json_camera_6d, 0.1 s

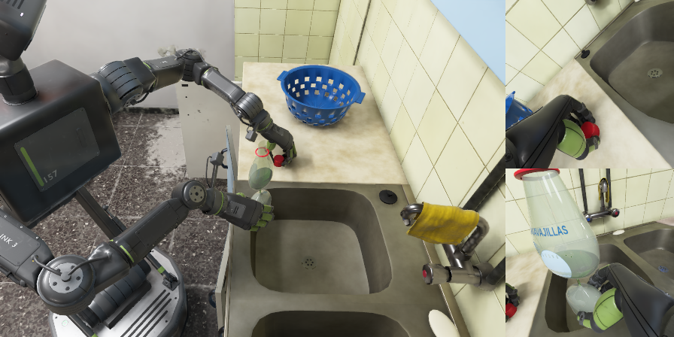R 17 98 973, 33 5 94, 87 37 -33, 43, tips 15 16 124, 20 75 125, 4 74 125, -13 70 121, -27 70 109. L 84 -24 1180, -4 69 72, -99 -11 5, 24, tips 15 -27 124, 21 -64 125, 4 -68 125, -13 -61 122, -28 -63 109. Camera 837, 3 -70 -71
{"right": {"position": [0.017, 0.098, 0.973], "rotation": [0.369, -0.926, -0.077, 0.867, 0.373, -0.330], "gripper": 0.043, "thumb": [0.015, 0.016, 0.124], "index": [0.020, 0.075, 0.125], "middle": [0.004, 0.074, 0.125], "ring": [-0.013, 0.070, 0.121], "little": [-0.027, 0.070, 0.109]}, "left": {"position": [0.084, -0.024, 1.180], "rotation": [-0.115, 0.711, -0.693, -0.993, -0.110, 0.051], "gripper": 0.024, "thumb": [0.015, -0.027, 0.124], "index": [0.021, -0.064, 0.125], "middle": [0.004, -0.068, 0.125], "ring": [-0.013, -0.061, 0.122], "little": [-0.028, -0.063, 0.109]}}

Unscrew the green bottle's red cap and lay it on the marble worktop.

{"right": {"position": [0.017, 0.098, 0.972], "rotation": [0.369, -0.926, -0.077, 0.867, 0.373, -0.330], "gripper": 0.029, "thumb": [0.017, 0.044, 0.117], "index": [0.020, 0.058, 0.122], "middle": [0.005, 0.066, 0.123], "ring": [-0.012, 0.067, 0.121], "little": [-0.027, 0.070, 0.109]}, "left": {"position": [0.084, -0.024, 1.180], "rotation": [-0.115, 0.711, -0.693, -0.993, -0.110, 0.051], "gripper": 0.023, "thumb": [0.015, -0.026, 0.124], "index": [0.021, -0.064, 0.125], "middle": [0.004, -0.069, 0.125], "ring": [-0.013, -0.062, 0.122], "little": [-0.028, -0.064, 0.109]}}
